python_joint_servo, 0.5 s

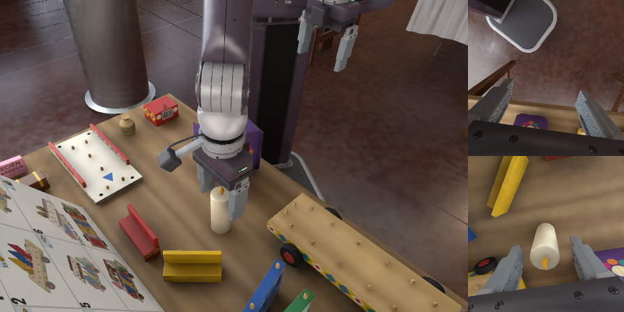R joints 16 58 21 64 0 36 -135, 532 -325 82, 1 0 -100, -88 -48 -1, 70. L joints -49 18 26 115 0 22 -13, 267 -48 201, 0 0 -100, 88 47 0, 94. Torso joints 769. Base. Camera 919 -405 550, -71 18 -68, 22 98 4
right.servo_j([0.279, 1.012, 0.372, 1.115, -0.001, 0.632, -2.352])
right.gripper.move(0.070)
left.servo_j([-0.853, 0.306, 0.461, 2.004, 0.001, 0.375, -0.224])
left.gripper.move(0.094)
torso.move(0.769)
base.move(0.000, 0.000, 0.000)

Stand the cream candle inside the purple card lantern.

right.servo_j([0.279, 1.018, 0.368, 1.108, 0.001, 0.641, -2.353])
right.gripper.move(0.030)
